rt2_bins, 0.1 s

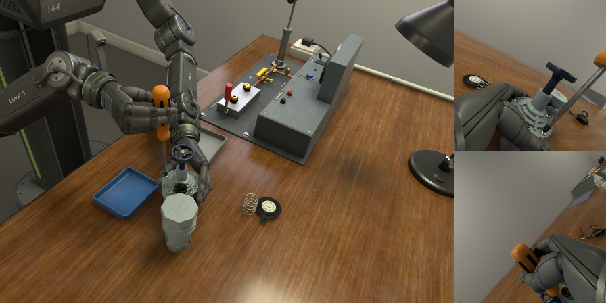R 572 -215 240, 82 56 -9, 57 -82 3, 8, tips 14 28 103, 20 50 104, 8 48 105, -8 37 48, -18 35 42. L 601 -223 70, 8 -95 -31, -100 -8 -1, 72, tips 12 1 104, 18 -88 105, 3 -79 107, -11 -78 103, -23 -77 90. Camera 840 -581 566, -29 69 -67, 87 49 12

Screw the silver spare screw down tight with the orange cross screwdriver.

0 128 127 129 130 129 114 255 128 128 128 128 128 128 128 128 128 128 128 128 128 128 128 128 128 128 128 128 128 76 128 128 128 128 128 128 128 128 128 128 128 128 128 128 128
